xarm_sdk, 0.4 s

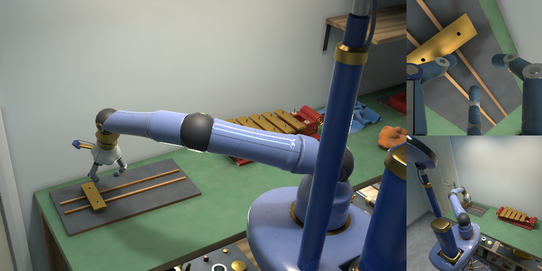R 626 386 99, 36 -3 -93, 40 -90 18, 57, tips 0 -36 146, 31 18 147, -31 18 146. Base. Camera -623 831 1042, 71 -47 -52, -53 -85 4
arm.set_servo_cartesian([626.1, 385.6, 99.2, 168.9, -18.3, 27.6])
arm.set_gripper_position(338)
arm.move_thumb(0.0, -36.3, 146.4)
arm.move_index(31.5, 18.0, 146.5)
arm.move_middle(-31.3, 18.3, 146.4)
base.move(0.0, 0.0, 0.0)

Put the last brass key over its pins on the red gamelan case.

arm.set_servo_cartesian([626.8, 430.6, 73.7, 169.4, -18.2, 27.9])
arm.set_gripper_position(339)
arm.move_thumb(0.0, -37.1, 146.0)
arm.move_index(30.8, 18.4, 146.4)
arm.move_middle(-31.9, 18.6, 146.4)
base.move(0.0, -0.1, 0.0)
